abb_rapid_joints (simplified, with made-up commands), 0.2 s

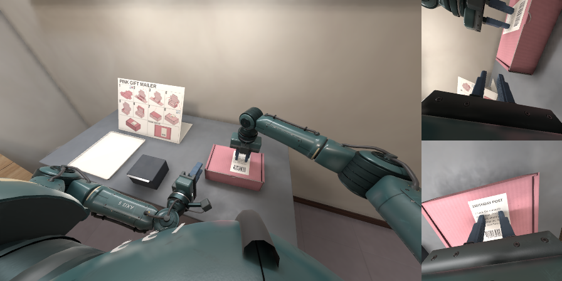R joints 71 10 -82 71 70 -88 61, 516 -19 87, 1 0 -100, -3 -100 0, 30. L joints 39 48 -101 129 -52 -83 12, 394 135 123, 98 -11 -15, -15 1 -99, 24. Torso joints 383. Base. Head 14 44. Camera 108 20 565, 70 17 -69, 24 -97 0
T_ROB_R: MoveAbsJ [71.1,10.5,-81.8,70.5,70.3,-87.7,60.6], v10, fine, tool0;
T_ROB_R: g_MoveTo 29.9;
T_ROB_L: MoveAbsJ [39.2,48.5,-101.3,129.0,-51.6,-83.0,12.0], v10, fine, tool0;
T_ROB_L: g_MoveTo 24.0;
Set_torso [383.0];
Set_base [0.0,0.0,0.0];
Set_head [13.8,44.0];

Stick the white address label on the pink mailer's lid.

T_ROB_R: MoveAbsJ [71.5,11.6,-81.2,74.0,70.8,-89.4,62.6], v80, fine, tool0;
T_ROB_L: MoveAbsJ [39.2,48.8,-101.2,129.2,-51.7,-82.9,12.2], v10, fine, tool0;
Set_base [0.0,0.2,0.0];
Set_head [13.6,44.0];
